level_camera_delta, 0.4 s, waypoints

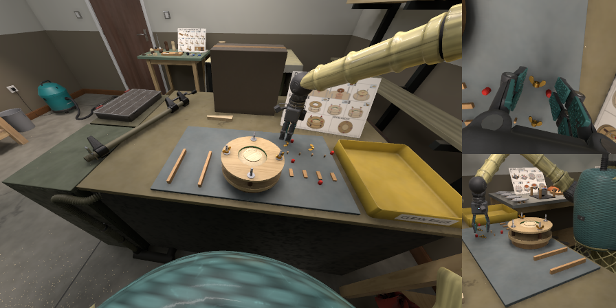R 270 441 607, 0 100 1, 48 -1 88, 52. Camera 517, 0 69 73, 100 0 0

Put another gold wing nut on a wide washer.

R492546506500510500501
